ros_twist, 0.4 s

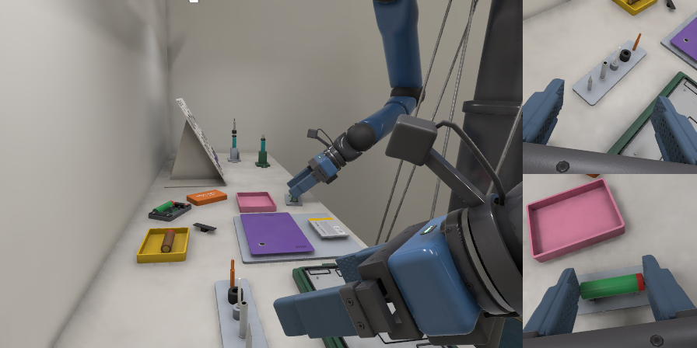R 293 -251 36, 70 -28 -65, -38 -93 0, 64. L 531 278 110, 36 -74 -57, -90 -44 0, 88. Base. Camera 680 489 277, -35 -91 -24, -93 36 3

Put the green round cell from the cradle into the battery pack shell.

right_twist: {linear: {x: 0.056, y: 0.019, z: 0.093}, angular: {x: -0.01, y: -0.08, z: -0.02}}
right_gripper: {position: 0.053}
left_twist: {linear: {x: 0.000, y: 0.000, z: 0.000}, angular: {x: 0.00, y: 0.00, z: 0.00}}
left_gripper: {position: 0.088}
cmd_vel: {linear: {x: 0.000, y: 0.000}, angular: {z: 0.000}}
